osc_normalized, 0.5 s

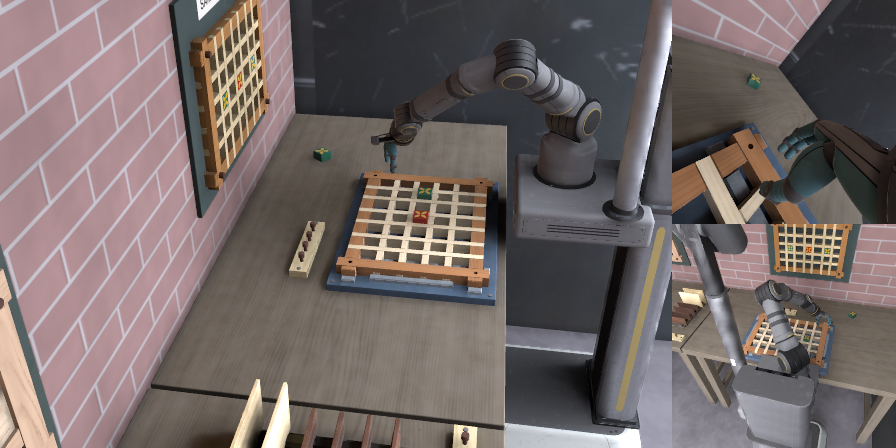R 495 -70 71, 5 -3 -100, 29 -96 4, 42, tips 13 12 104, 18 66 105, 4 66 105. Base. Camera 281 1778 1072, 16 -83 -54, -98 -18 -2

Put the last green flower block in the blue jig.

[0.526, -0.405, -0.002, -0.031, -0.088, 0.383, -0.04, 0.000, 0.000, 0.000, 0.000, 0.000, 0.000, 0.000, 0.000, 0.000, 0.000, 0.000, 0.000]
